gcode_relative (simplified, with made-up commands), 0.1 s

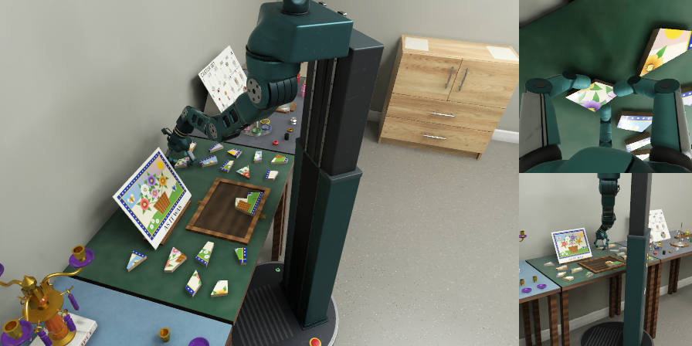R 252 -523 12, -10 -18 -98, -99 0 10, 40, tips 0 -33 142, 18 11 134, -27 16 138. Base. Camera 423 783 952, -29 -73 -62, -93 36 2

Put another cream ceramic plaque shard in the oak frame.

G91 G1 X0.0 Y0.0 Z0.0 A0.0 B0.0 C0.0 S23.1
M100 (thumb) 0.0 0.3 -1.1
